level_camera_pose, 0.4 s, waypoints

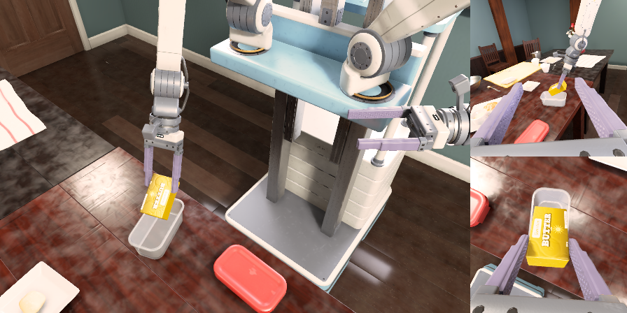R -184 620 555, -13 90 -41, -95 1 32, 60. L 223 397 490, -100 7 6, 6 3 100, 80. Camera 766, -1 69 72, 100 1 0
R454655389487590459405501532060 L556599372400507506506503600080

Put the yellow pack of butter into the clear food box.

R452662384487591461405500532057
